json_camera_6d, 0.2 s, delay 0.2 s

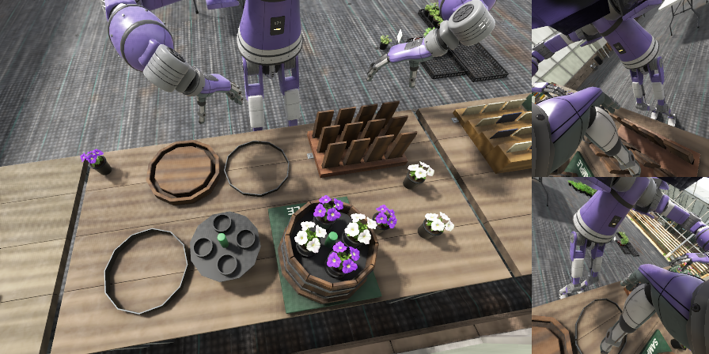R -134 -193 755, 2 51 86, 70 -62 35, 96, tips 15 -12 123, 21 106 124, 4 106 125, -13 107 122. L 375 -293 800, 2 51 86, 89 37 -25, 96, tips 15 12 123, 21 -106 124, 4 -106 125, -13 -107 122. Base. Camera 838, -3 -51 -86
{"right": {"position": [-0.134, -0.193, 0.755], "rotation": [-0.712, -0.594, 0.374, 0.701, -0.621, 0.350], "gripper": 0.096, "thumb": [0.015, -0.012, 0.123], "index": [0.021, 0.106, 0.124], "middle": [0.004, 0.106, 0.125], "ring": [-0.013, 0.107, 0.122]}, "left": {"position": [0.375, -0.293, 0.800], "rotation": [0.445, -0.773, 0.451, 0.895, 0.371, -0.248], "gripper": 0.096, "thumb": [0.015, 0.012, 0.123], "index": [0.021, -0.106, 0.124], "middle": [0.004, -0.106, 0.125], "ring": [-0.013, -0.107, 0.122]}, "base": [0.000, 0.000, 0.000]}

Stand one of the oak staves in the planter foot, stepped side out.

{"right": {"position": [-0.136, -0.194, 0.756], "rotation": [-0.712, -0.593, 0.376, 0.701, -0.621, 0.350], "gripper": 0.096, "thumb": [0.015, -0.012, 0.123], "index": [0.021, 0.106, 0.124], "middle": [0.004, 0.106, 0.125], "ring": [-0.013, 0.107, 0.122]}, "left": {"position": [0.374, -0.294, 0.800], "rotation": [0.446, -0.774, 0.451, 0.895, 0.370, -0.250], "gripper": 0.096, "thumb": [0.015, 0.012, 0.123], "index": [0.021, -0.106, 0.124], "middle": [0.004, -0.106, 0.125], "ring": [-0.013, -0.107, 0.122]}, "base": [0.006, 0.006, 0.004]}
